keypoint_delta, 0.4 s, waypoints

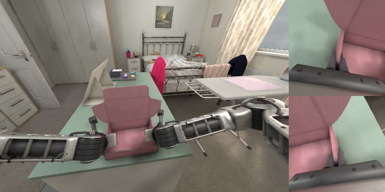R 45 428 327, -12 75 65, 98 0 18, 9. L -176 419 283, -12 76 64, 98 0 19, 9. Base. Head -8 32. Camera 459, 0 53 85, 100 0 0

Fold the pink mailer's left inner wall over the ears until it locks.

R502508499508497504491497501 L488517499486496503503496506 B500500500
